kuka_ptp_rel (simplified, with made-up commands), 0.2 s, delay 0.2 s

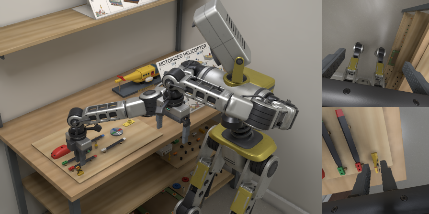R joints 92 -16 105 61 81 78 136, 558 -345 78, 0 0 -100, 2 100 0, 20. L joints 119 13 -90 85 117 -98 74, 402 2 322, 0 0 -100, 0 -100 0, 110. Torso joints 384. Base. Camera 1305 817 1200, -61 -59 -54, -70 71 2

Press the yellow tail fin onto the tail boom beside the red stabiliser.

R: PTP_REL {A1 -2.04, A2 0.65, A3 0.48, A4 -1.52, A5 0.81, A6 -1.69, A7 0.58}
R: GRIP(23.4)
L: PTP_REL {A1 0.00, A2 0.08, A3 0.01, A4 0.09, A5 0.00, A6 0.02, A7 0.02}
SET_base({forward 0.3, left 0.0, turn_left 0.00})
